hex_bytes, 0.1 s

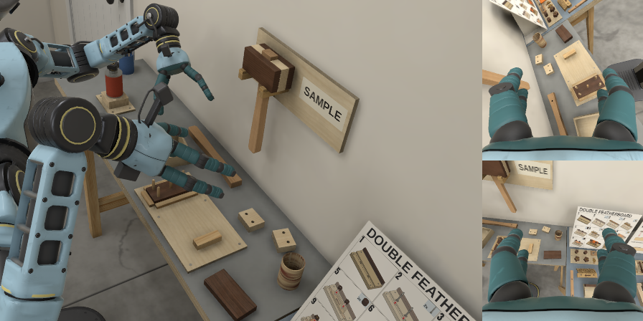R -14 483 577, 73 54 43, 57 -13 -81, 112, tips 19 -66 131, 19 66 131, -19 66 131, -19 -66 131. L -69 674 1029, 34 66 -67, -93 34 -14, 112, tips 19 66 131, 19 -66 131, -19 -66 131, -19 66 131. Base. Camera 954, 7 63 77, 99 -11 0

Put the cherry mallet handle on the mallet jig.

8008008008008008002948008468008007BA8008007BA8008008468007C27EA8278127A57C02798007BA8008008468008008468008007BA800800800800
